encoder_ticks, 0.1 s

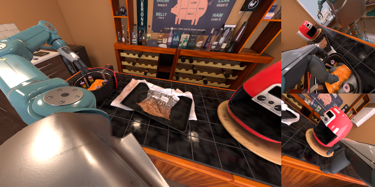R joints 90 77 -84 136 56 -57 51, 434 -250 309, 19 6 -98, 93 30 20, 26, tips 15 18 125, 15 75 125, 6 43 74. L joints 77 117 -73 57 130 -110 -108, 95 678 345, 0 0 -100, -54 84 0, 68, tips 15 -5 124, 21 -89 125, 4 -89 125. Torso joints 428. Base. Head 52 43. Camera 84 65 630, 45 58 -68, 79 -61 0
3067,2928,1094,3590,2686,1396,2624,26,15,18,125,15,75,125,6,43,74,2920,3378,1220,2693,3524,791,820,68,15,-5,124,21,-89,125,4,-89,125,428,0,0,2048,2642,2537

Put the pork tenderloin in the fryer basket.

3069,2928,1096,3590,2690,1394,2623,26,15,18,125,15,75,125,6,44,74,2899,3456,1197,2733,3561,783,783,69,15,-5,124,21,-89,125,4,-89,125,426,0,0,2048,2641,2537
